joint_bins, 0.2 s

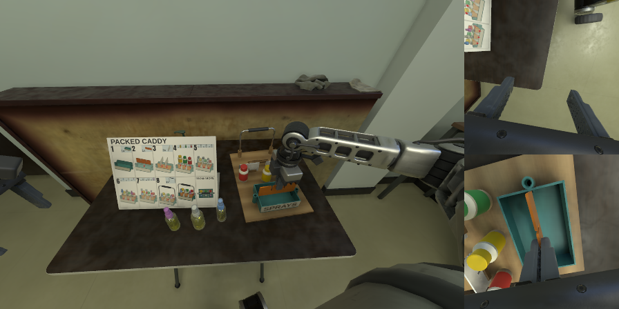R joints 53 65 -66 114 -108 86 -35, 383 -290 90, 1 0 -100, -99 16 -1, 2. L joints 98 71 -88 118 -84 97 -62, 370 301 241, 0 0 -100, -94 33 0, 75. Torso joints 396. Base. Head -19 41. Camera 120 -27 527, 71 -25 -66, -33 -95 0

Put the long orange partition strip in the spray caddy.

127 128 128 128 127 127 128 0 128 128 128 128 128 128 128 175 128 128 128 128 128 128
